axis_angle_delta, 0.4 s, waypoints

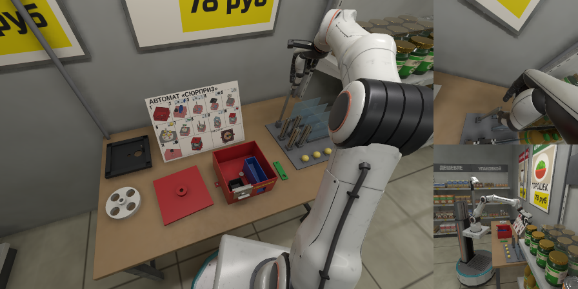R 803 -20 274, 0 0 -100, 100 9 0, 15, tips 22 42 176, 22 93 177, 9 61 103, -14 57 92, -30 56 83. Base. Camera 18 171 722, 63 12 -77, 19 -98 0

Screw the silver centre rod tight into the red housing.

position: -0.1 0.1 -6.6; rotation: -0.22 -0.06 -0.97 0.1; gripper: 2.1; thumb: 0.0 -0.5 0.1; index: -0.1 0.3 0.1; middle: 0.0 0.0 0.2; ring: 0.0 0.0 0.2; little: 0.0 0.0 0.2
base: 0.0 0.0 0.0
